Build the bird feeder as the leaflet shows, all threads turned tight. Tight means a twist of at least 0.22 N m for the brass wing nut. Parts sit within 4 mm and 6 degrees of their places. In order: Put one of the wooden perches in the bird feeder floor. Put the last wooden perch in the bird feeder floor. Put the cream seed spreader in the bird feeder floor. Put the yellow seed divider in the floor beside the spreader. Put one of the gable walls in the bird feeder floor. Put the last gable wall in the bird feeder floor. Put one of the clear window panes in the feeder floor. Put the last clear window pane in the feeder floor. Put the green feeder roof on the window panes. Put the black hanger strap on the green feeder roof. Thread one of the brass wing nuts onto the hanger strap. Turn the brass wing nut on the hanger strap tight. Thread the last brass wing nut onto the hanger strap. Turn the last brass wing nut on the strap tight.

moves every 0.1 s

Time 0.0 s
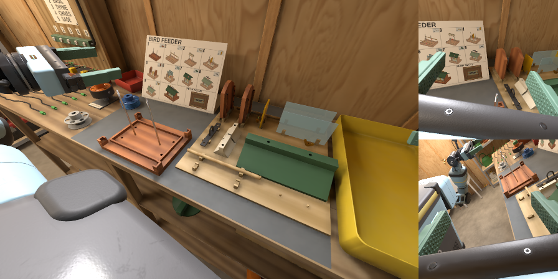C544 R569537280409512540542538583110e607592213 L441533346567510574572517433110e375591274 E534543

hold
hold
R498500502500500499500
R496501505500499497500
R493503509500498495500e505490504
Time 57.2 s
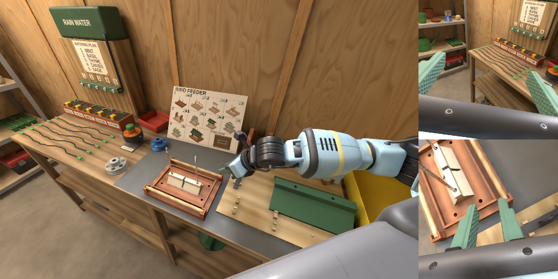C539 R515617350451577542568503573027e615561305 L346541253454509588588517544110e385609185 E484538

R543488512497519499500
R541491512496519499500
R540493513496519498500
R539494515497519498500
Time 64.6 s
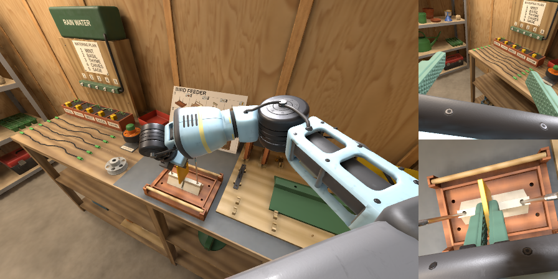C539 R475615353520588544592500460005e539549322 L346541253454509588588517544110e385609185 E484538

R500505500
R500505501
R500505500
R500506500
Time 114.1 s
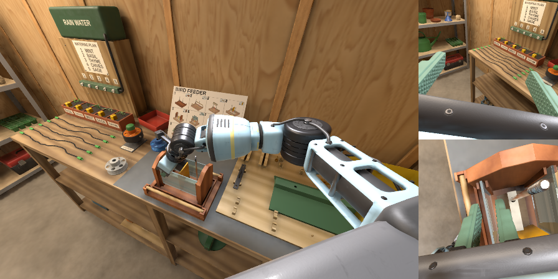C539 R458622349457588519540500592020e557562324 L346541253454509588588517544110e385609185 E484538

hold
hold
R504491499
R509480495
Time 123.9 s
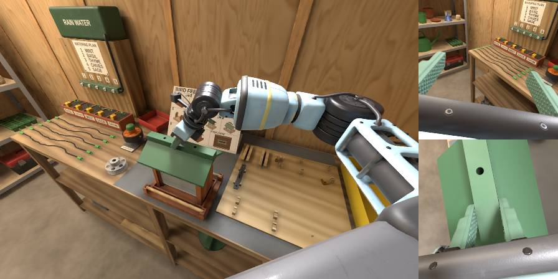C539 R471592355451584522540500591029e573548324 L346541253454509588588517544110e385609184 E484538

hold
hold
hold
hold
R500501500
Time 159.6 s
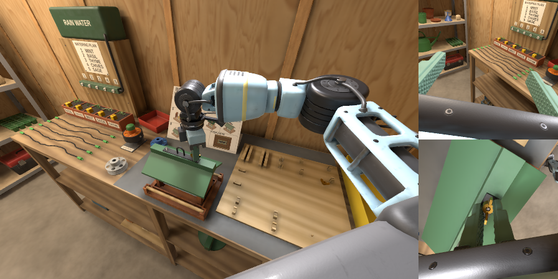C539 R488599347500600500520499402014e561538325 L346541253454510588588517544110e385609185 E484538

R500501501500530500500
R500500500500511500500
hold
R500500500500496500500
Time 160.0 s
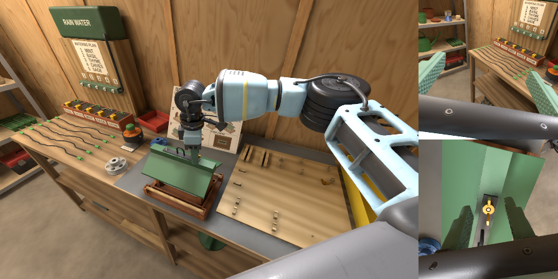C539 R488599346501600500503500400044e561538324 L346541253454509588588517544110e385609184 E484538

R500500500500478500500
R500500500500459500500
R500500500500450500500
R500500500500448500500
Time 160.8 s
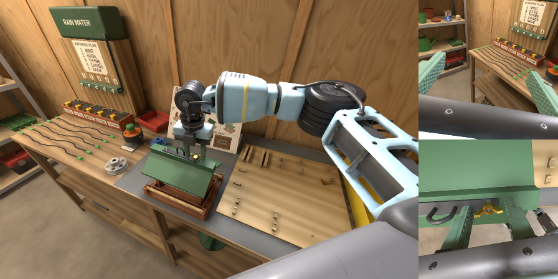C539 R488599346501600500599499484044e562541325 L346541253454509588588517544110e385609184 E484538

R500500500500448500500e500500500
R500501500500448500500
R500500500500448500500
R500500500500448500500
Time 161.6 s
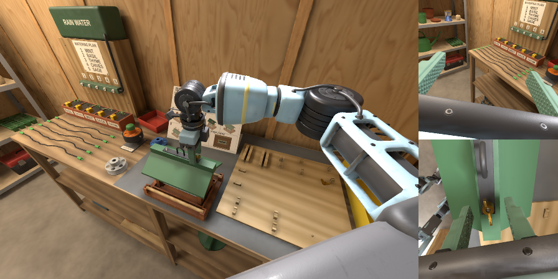C539 R488600346501600500516500599044e562543325 L346541253454509588588517544110e385609184 E484538

R500501500500448500500
R500500500500448500500e500499499
R500500500500448500500
R500500501500448500500
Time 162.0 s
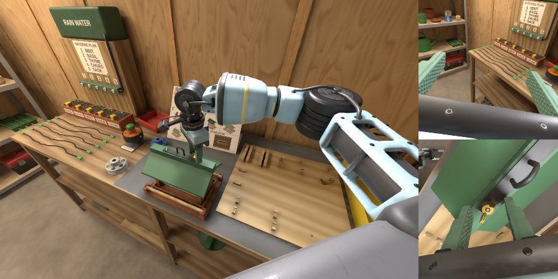C539 R488600347501600500442500581044e562544325 L346541253454509588588517544110e385609185 E484538

R500502500500448500500
R500500500500448500500
R500499500500448500500
R500500500500448500500
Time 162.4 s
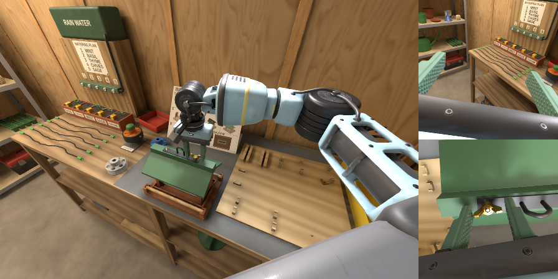C539 R488600347500600500401500517044e562545325 L346541253454509588588517544110e385609185 E484538

R500500500500449500500
R500500500500448499500
R500500500500448499500
R500501500500448500500
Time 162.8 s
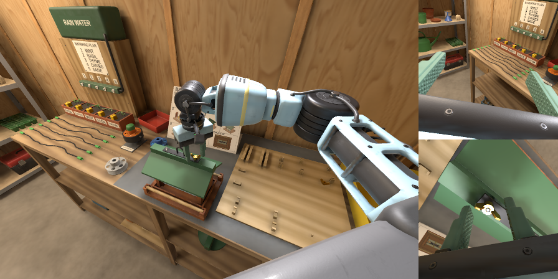C539 R488600347501600500418500443044e562546325 L346541253454509588588517544110e385609185 E484538

R500501500500448500500e501498500
R500500500500451500500
R500499500500470500500
R500500500500489500500
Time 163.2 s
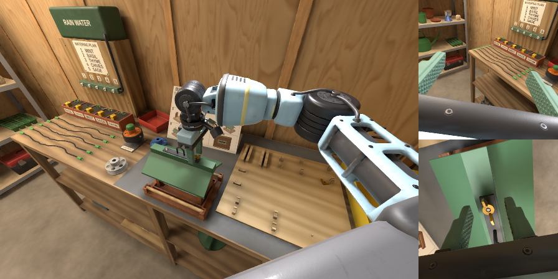C539 R488600347500600500461500408044e562546325 L346541253454509588588517544110e385609185 E484538

hold
R500500500500501500460
R500500500500501500460
R500500500500500500466
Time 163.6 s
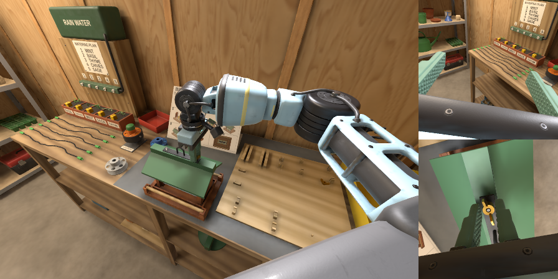C539 R488600347500600500461500408014e562546325 L346541253454509588588517544110e385609185 E484538

hold
hold
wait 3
R500500500500522500500
R500500500500544500500
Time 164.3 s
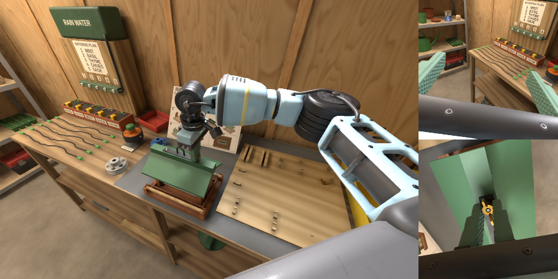C539 R488600347500600500450500413014e562546325 L346541253454509588588517544110e385609185 E484538

R500500500500551500500
R500500500500551500500
R500500500500552500500
R500500500500552500500
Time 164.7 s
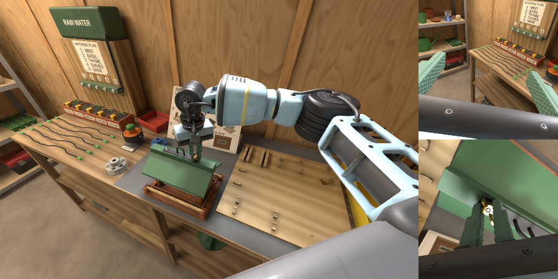C539 R488600347501600500404501473014e562546325 L346541253454509588588517544110e385609185 E484538

R500500500500552500500
R500500500500552500500e500496500
R500500500500552500500
R500500500500552500500
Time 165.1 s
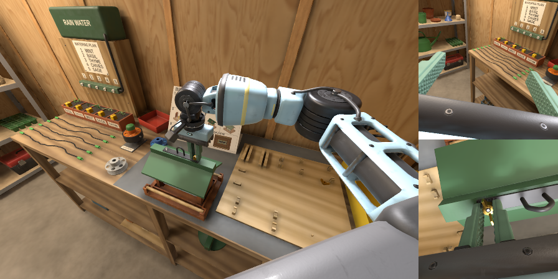C539 R488600347501600500413501549014e562544325 L346541253454509588588517544110e385609185 E484538

R500500500500552500500
R499500500500552500500
R499500500500552500500
R499500500500552500500
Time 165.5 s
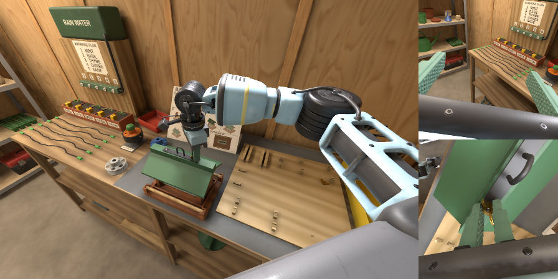C539 R488600347501600500463501593014e562544325 L346541253454509588588517544110e385609185 E484538

R499500500500552500500e500495500
R499500500500552500500
R499500501500552500500
R499500501500552500500
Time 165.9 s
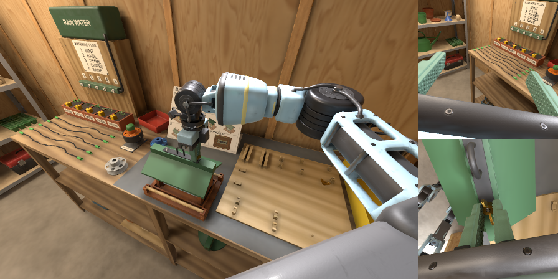C539 R488600346501600499539500592014e562543325 L346541253454509588588517544110e385609184 E484538

R499500501501552500500
R499500501501553500500
R500500501500553500500
R500500501500552501500
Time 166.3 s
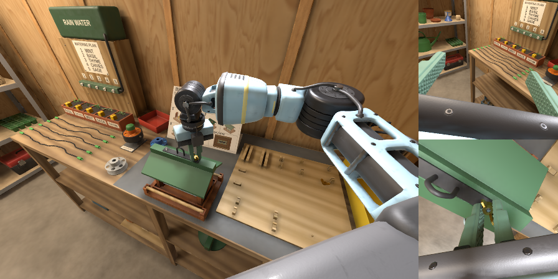C539 R488600346501600499596499528014e562542325 L346541253454509588588517544110e385609184 E484538

R500500501501552500500e500494499
R500500501501552500500
R500501500500552500500
R500501500500552500500
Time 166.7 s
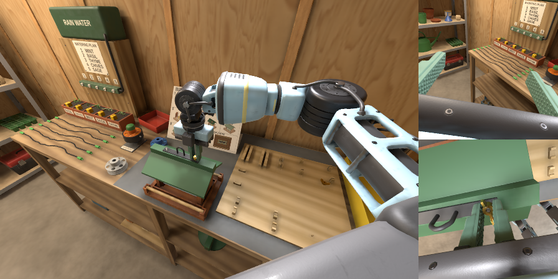C539 R488600347501600500588499452014e562540325 L346541253454509588588517544110e385609185 E484538

R500501500500552500500
R500501500500552500500
R500501500500552500500
R500501500500548500530
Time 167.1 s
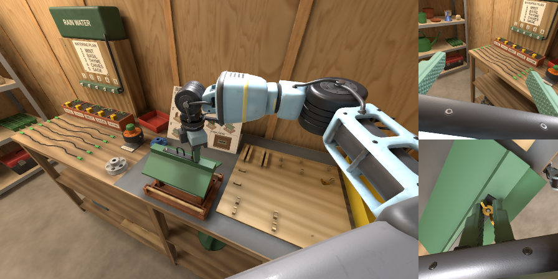C539 R488600347501600500529500404014e562539325 L346541253454509588588517544110e385609185 E484538

R500501500500531500500e499495499
hold
R499499501
hold
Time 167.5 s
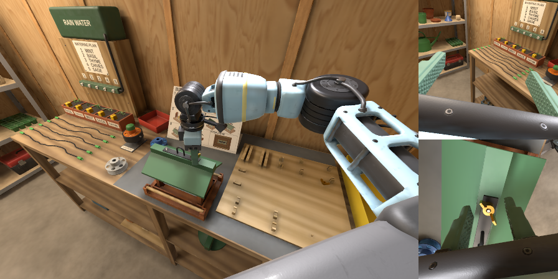C539 R488600347501600500502500400044e561538325 L346541253454509588588517544110e385609185 E484538

hold
R500499500500496500500
R500499500500478500500
R500500500500459500500
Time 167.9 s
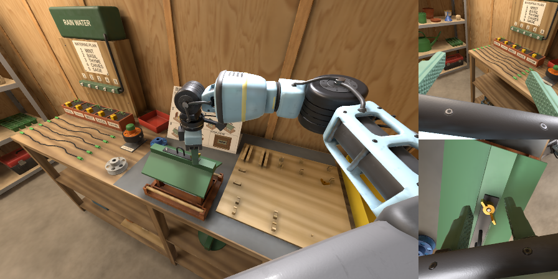C539 R488600347501600500516500401044e561539325 L346541253454509588588517544110e385609185 E484538

R500501500500450500500
R500500500500449500500
R500500500500448500500
R501500500500448500500
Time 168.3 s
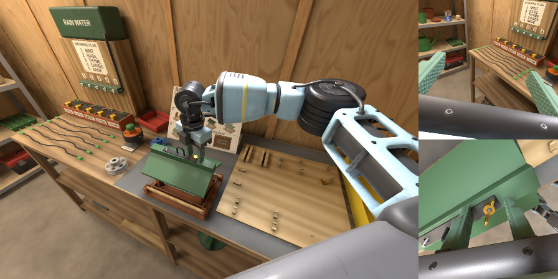C539 R488600347501600500580499440044e561541325 L346541253454509588588517544110e385609185 E484538

R501500500500448500500
R500500500500448500500
R500500500500448500500
R500500500500448500500
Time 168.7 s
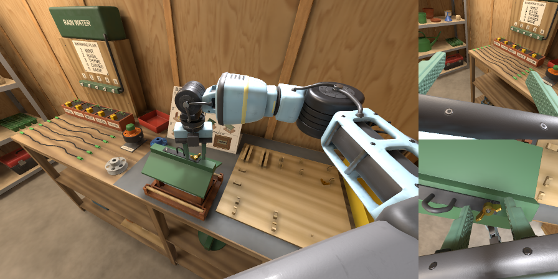C539 R488600347501600500599499513044e562542325 L346541253454509588588517544110e385609185 E484538

R500500500500448500500
R500500500500448500500e500499500
R500500500500449500500
R500499500500448500500
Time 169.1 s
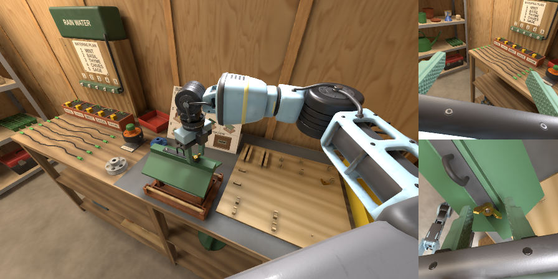C539 R488600347501600500561500579044e562543325 L346541253454509588588517544110e385609185 E484538

R500500500500448500500
R500500500500448500500
R500500500500448500500
R500500500500448500500
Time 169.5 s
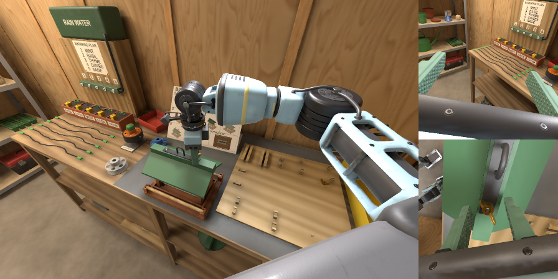C539 R488600347501600500487500599044e562544325 L346541253454509588588517544110e385609185 E484538

R500500500500449500500
R500500500500449500500
R500500500500448500500
R500500500500448500500
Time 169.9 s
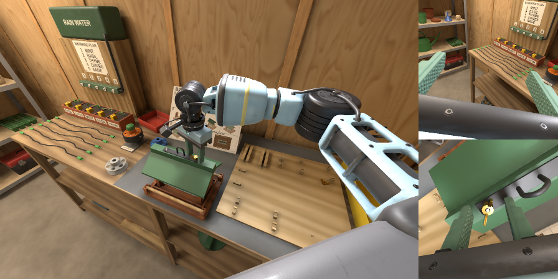C539 R488600347500600500428500569044e562545325 L346541253454509588588517544110e385609185 E484538

R500500500500448500500e500498500
R500500500500448500500
R500500500500448500500
R500500500500448500500
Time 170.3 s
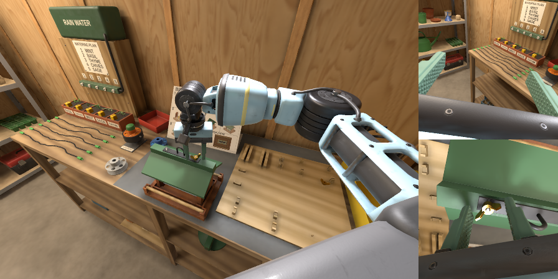C539 R488600347500600500401500488044e562545325 L346541253454509588588517544110e385609185 E484538

R500500500500448500500
R500500500500448500500
R500500500500448500500
R500500500500452500500
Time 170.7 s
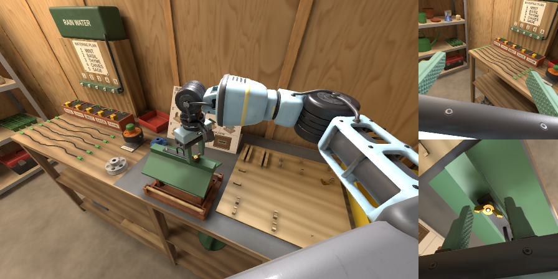C539 R488600347500600499438500421044e562546325 L346541253454509588588517544110e385609185 E484538

R500500500500470500500
hold
R500500500501498500500
R500500500501500500460
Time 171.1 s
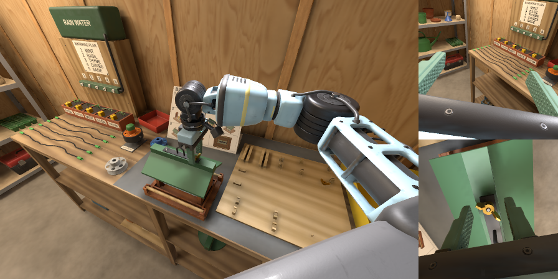C539 R488600347500600500461500408044e562546325 L346541253454509588588517544110e385609185 E484538

R500500500500500500460
R500500500500500500460
R500500500500500500473
hold
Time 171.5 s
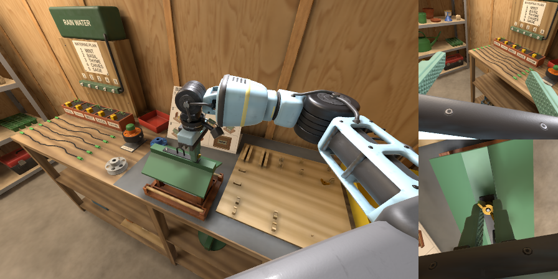C539 R488600347500600500462500408014e562546325 L346541253454509588588517544110e385609185 E484538

hold
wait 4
R500500500500522500500
R500500500500544500500e499496500
R500500500500552500500
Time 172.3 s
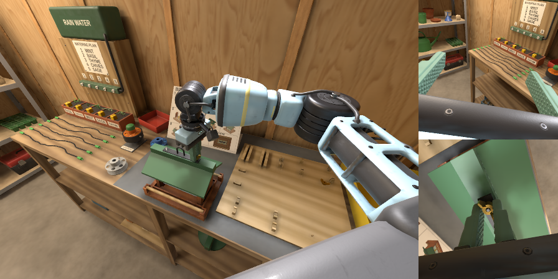C539 R488600347500600500434500425014e562546325 L346541253454509588588517544110e385609185 E484538

R500500500500552500500
R500500500500552500500
R500500500500552500500
R500500500500552500500
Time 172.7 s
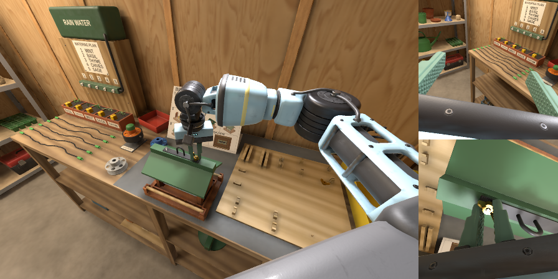C539 R488600347501600500400501493014e562545325 L346541253454509588588517544110e385609185 E484538

R500500500500552500500
R500500500500552501500e500496500
R500500500500552501500
R500500500500552500500
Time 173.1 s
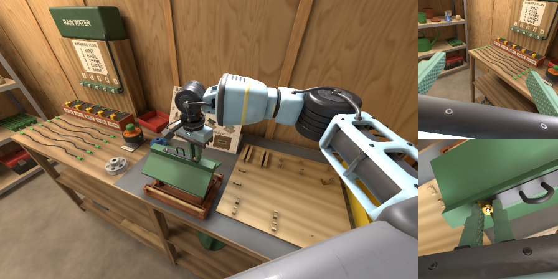C539 R488600347501600500424501565014e562544325 L346541253454509588588517544110e385609185 E484538

R499500500500552500500
R499500500500552500500
R499500500500552500500
R499500500500552500500
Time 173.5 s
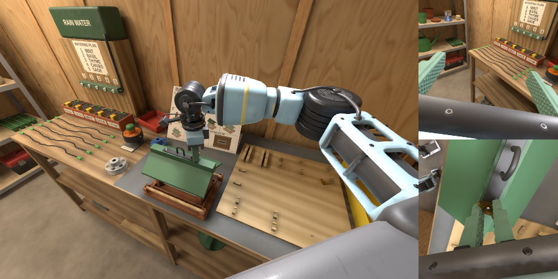C539 R488600347501600500492500600014e562544325 L346541253454509588588517544110e385609185 E484538

R499500500500552501500e500496500
R499500501500552501500
R499500501500552500500
R499500501500552500500
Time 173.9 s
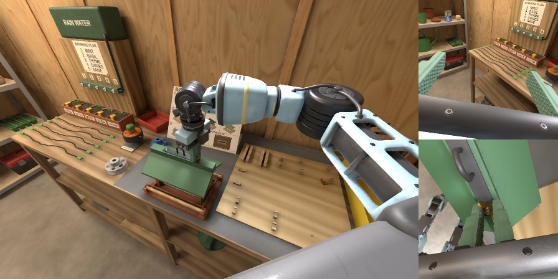C539 R488600347501600499564500577014e562543325 L346541253454509588588517544110e385609185 E484538

R499500501500552500500
R499500501500552500500
R499500501501552500500
R500500501501552500500e500494499
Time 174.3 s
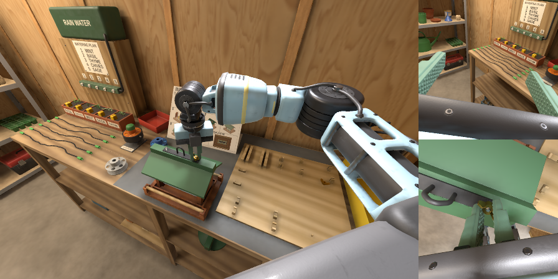C539 R488600347501600499600499509014e562542325 L346541253454509588588517544110e385609185 E484538

R500500501500553500500
R500500501500553500500
R500500501500552500500
R500500501500552500500
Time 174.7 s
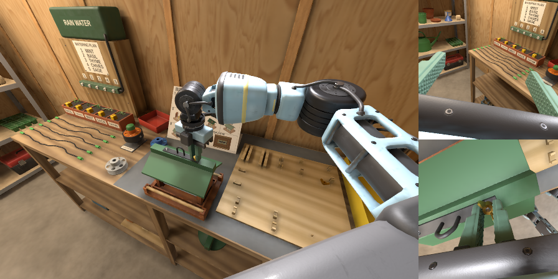C539 R488600347501600499577499436014e562541325 L346541253454509588588517544110e385609185 E484538

R500500501500552500500
R500500501500552500500
R500500501500548500530
R500500501500530500500
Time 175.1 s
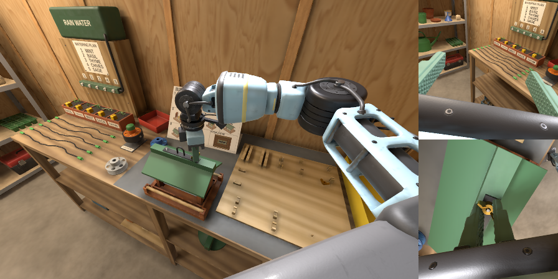C539 R488600347500600500512500401017e562540325 L346541253454509588588517544110e385609185 E484538

R500501500500511500500
hold
R500500500500496500500
R500500500500478500500
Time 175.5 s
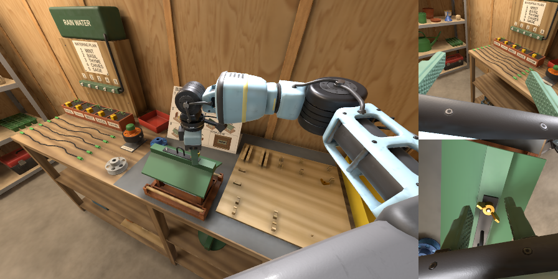C539 R488600347500600500504500400044e562540325 L346541253454509588588517544110e385609185 E484538

R500500500500459500500e500499500
R500500500500449500500
R500499500500448500500
R500500500500448500500
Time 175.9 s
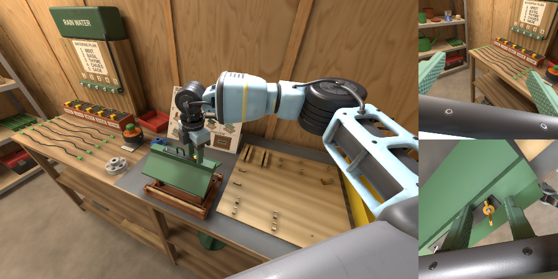C539 R488600347500600499567499426044e562540325 L346541253454509588588517544110e385609185 E484538

R500500500501448500500
R500500500501447500500
R500500500500447500500
R500500500500448500500
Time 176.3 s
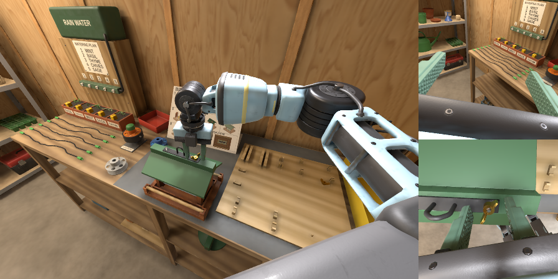C539 R488600347500600500599500486044e562542325 L346541253454509588588517544110e385609185 E484538

R500501500500448500500
R500500500500447500500
R500500500500447500500
R500500500500448500500
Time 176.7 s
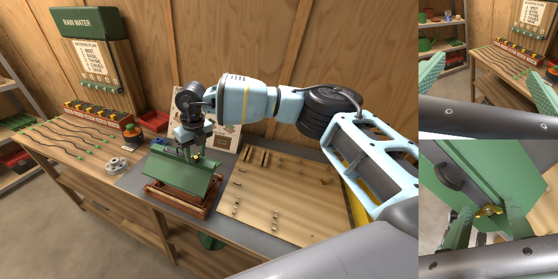C539 R488600347500600500580500560044e562543325 L346541253454509588588517544110e385609185 E484538

R500500500500448500500e500499500
R500500500500448500500
R500500500500448500500
R500500500500447500500
